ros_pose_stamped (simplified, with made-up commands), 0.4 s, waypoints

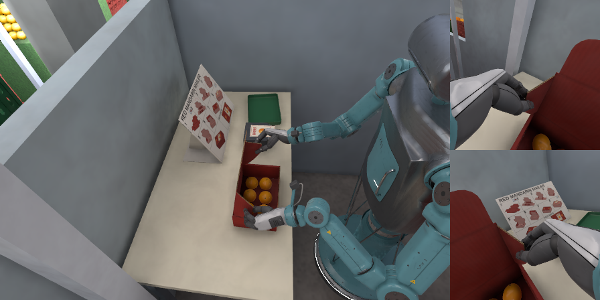R 557 -83 160, 68 50 -54, 61 -79 3, 0, tips 16 40 124, 22 54 125, 4 52 124. L 563 190 159, 64 -55 -55, -67 -74 -3, 0, tips 16 -40 124, 22 -54 125, 4 -53 124. Base. Camera 498 624 952, 17 -65 -74, -98 -15 -10
right_pose: {position: {x: 0.5572, y: -0.0832, z: 0.1601}, orientation: {x: -0.827, y: -0.290, z: -0.461, w: 0.142}}
right_gripper: {position: 0.0000}
right_thumb: {thumb_x: 0.0165, thumb_y: 0.0397, thumb_z: 0.1241}
right_index: {index_x: 0.0222, index_y: 0.0537, index_z: 0.1249}
right_middle: {middle_x: 0.0042, middle_y: 0.0523, middle_z: 0.1240}
left_pose: {position: {x: 0.5632, y: 0.1895, z: 0.1587}, orientation: {x: 0.819, y: -0.321, z: 0.450, w: 0.157}}
left_gripper: {position: 0.0000}
left_thumb: {thumb_x: 0.0161, thumb_y: -0.0402, thumb_z: 0.1242}
left_index: {index_x: 0.0221, index_y: -0.0538, index_z: 0.1254}
left_middle: {middle_x: 0.0042, middle_y: -0.0534, middle_z: 0.1244}
base: {forward: 0.0000, left: 0.0000, turn_left: 0.000}

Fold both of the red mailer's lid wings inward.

right_pose: {position: {x: 0.5368, y: -0.0569, z: 0.1351}, orientation: {x: -0.818, y: -0.217, z: -0.526, w: 0.088}}
right_thumb: {thumb_x: 0.0163, thumb_y: 0.0538, thumb_z: 0.1187}
right_index: {index_x: 0.0204, index_y: 0.0439, index_z: 0.1209}
right_middle: {middle_x: 0.0042, middle_y: 0.0501, middle_z: 0.1239}
left_pose: {position: {x: 0.5398, y: 0.1612, z: 0.1350}, orientation: {x: 0.816, y: -0.231, z: 0.522, w: 0.096}}
left_gripper: {position: 0.0005}
left_thumb: {thumb_x: 0.0173, thumb_y: -0.0546, thumb_z: 0.1188}
left_index: {index_x: 0.0205, index_y: -0.0425, index_z: 0.1208}
left_middle: {middle_x: 0.0043, middle_y: -0.0517, middle_z: 0.1241}
base: {forward: 0.0000, left: 0.0001, turn_left: 0.000}
